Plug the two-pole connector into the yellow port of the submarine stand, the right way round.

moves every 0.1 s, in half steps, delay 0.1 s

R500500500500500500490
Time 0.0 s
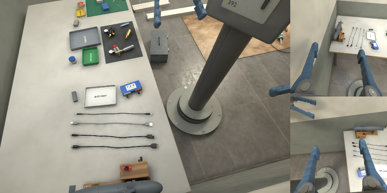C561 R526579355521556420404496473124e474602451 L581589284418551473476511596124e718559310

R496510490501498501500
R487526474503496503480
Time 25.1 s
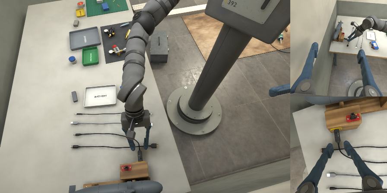C561 R491666287504588453400500491034e496612400 L581589284418551473476511596124e718559310

R495418556
R496420566
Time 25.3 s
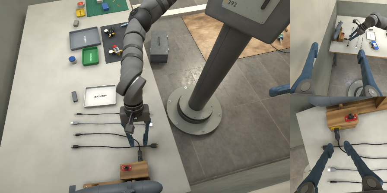C561 R490659292503588453400499491034e492610405 L581589284418551474476511596124e718559310

R496430564
R496446555
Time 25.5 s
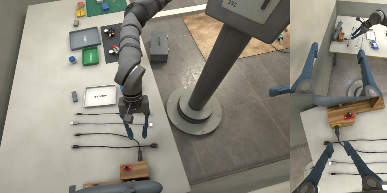C561 R490653297503588453400499492034e488608410 L581589284418551474476511596124e718559310

R498466537
hold
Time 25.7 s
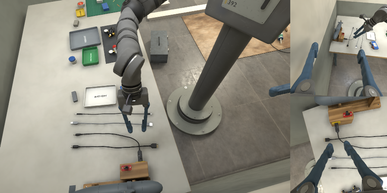C561 R490650301504588453400499491034e485607413 L581589284418551473476511596124e718559310

hold
hold
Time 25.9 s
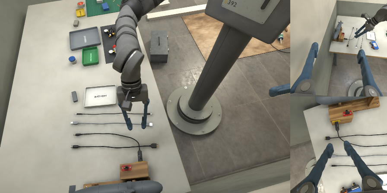C561 R490650301504588453400500491034e485606414 L581589284418551473476511596124e718559310

hold
hold
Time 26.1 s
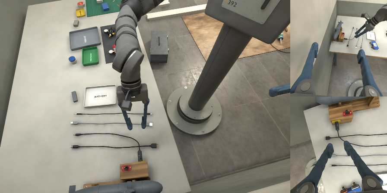C561 R490650301504588453400500491034e485606414 L581589284418551473476511596124e718559310

hold
hold
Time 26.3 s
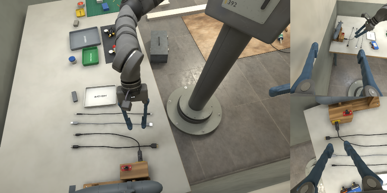C561 R490650301504588453400500491034e485606414 L581589284418551473476511596124e718559310

hold
hold
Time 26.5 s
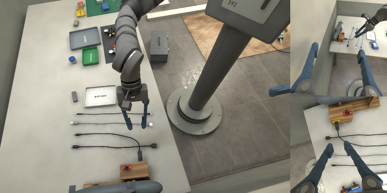C561 R490650301504588454400500491034e485606414 L581589284418551473476511596124e718559310

hold
hold
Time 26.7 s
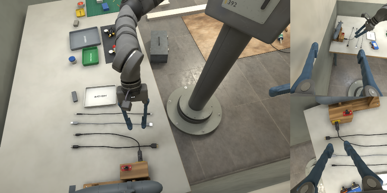C561 R490650301504588454400500491034e485606414 L581589284418551473476511596124e718559310

done
